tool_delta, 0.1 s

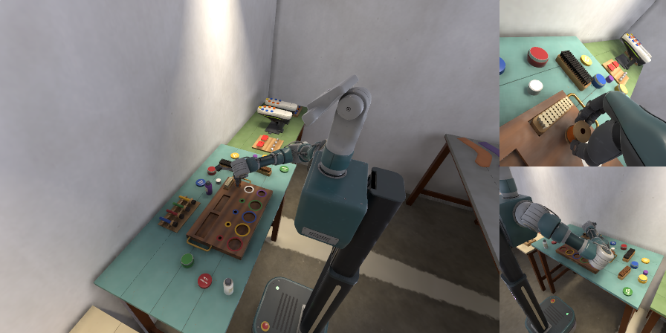R -32 881 914, -2 100 2, 5 -2 100, 22, tips 15 27 124, 24 64 126, 6 64 125, -10 43 56, -22 41 51. Base. Camera 1754, 2 64 76, 100 -3 0

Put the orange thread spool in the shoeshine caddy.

R499499517500500500485t501513496i499492498m500494498r500500500l500500500 B500500500
